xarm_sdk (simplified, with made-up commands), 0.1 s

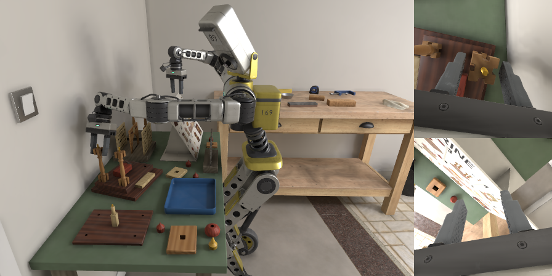R 369 -292 308, 0 0 -100, 85 -53 0, 46. L 613 218 175, 10 37 -92, 96 -27 0, 46. Base. Camera 135 1141 633, 4 -92 -39, -100 -5 0
right.set_servo_cartesian([369.1, -292.2, 308.3, 180.0, 0.1, 58.1])
right.set_gripper_position(359)
left.set_servo_cartesian([613.4, 217.9, 174.7, -179.8, -22.4, 74.4])
left.set_gripper_position(358)
base.move(0.0, 0.0, 0.0)

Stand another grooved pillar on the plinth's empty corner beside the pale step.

right.set_servo_cartesian([369.0, -292.2, 308.4, 179.9, 0.1, 58.1])
left.set_servo_cartesian([610.6, 218.3, 220.7, -179.6, -22.4, 74.4])
